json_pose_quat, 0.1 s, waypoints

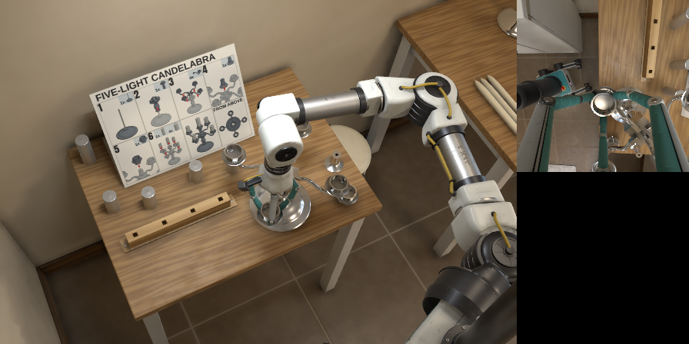R 492 -91 222, -3 6 -100, 64 -76 -7, 40, tips 0 -24 198, 24 14 199, -22 14 199. Base. Camera 100 443 1552, 32 -39 -86, -73 -69 4
{"arm": {"position": [0.492, -0.091, 0.222], "rotation": [0.035, -0.939, -0.342, 0.005], "gripper": 0.040, "thumb": [0.000, -0.024, 0.198], "index": [0.024, 0.014, 0.199], "middle": [-0.022, 0.014, 0.199]}, "base": [0.000, 0.000, 0.000]}

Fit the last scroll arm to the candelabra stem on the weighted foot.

{"arm": {"position": [0.492, -0.090, 0.216], "rotation": [0.035, -0.939, -0.341, 0.005], "gripper": 0.025, "thumb": [0.000, -0.007, 0.193], "index": [-0.003, -0.002, 0.189], "middle": [0.005, -0.001, 0.188]}}
